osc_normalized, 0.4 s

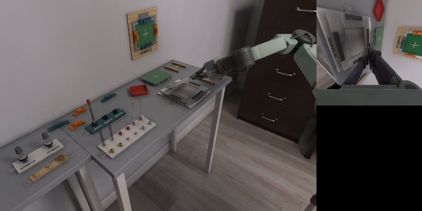R 754 102 117, 82 5 -57, 57 3 82, 0. Base. Camera 255 823 567, 59 -56 -58, -71 -71 -3

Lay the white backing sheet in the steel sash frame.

[-0.002, 0.001, -0.070, 0.008, 0.003, 0.015, 1.00, 0.000, 0.000, 0.000]
